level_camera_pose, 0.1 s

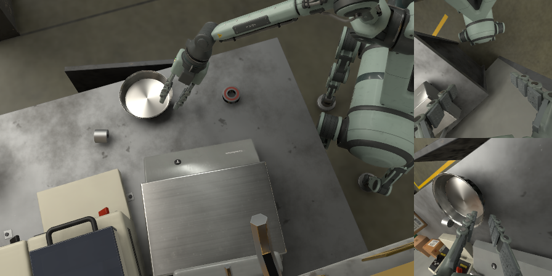R -106 1120 508, -42 86 -28, 89 33 -32, 30. L 513 868 321, 0 100 0, 95 0 -31, 116. Camera 1169, -1 94 33, 100 1 0
R473780377458586472589533468030 L628717330500600500595500469116

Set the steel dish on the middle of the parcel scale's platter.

R473781377458586472589533468000
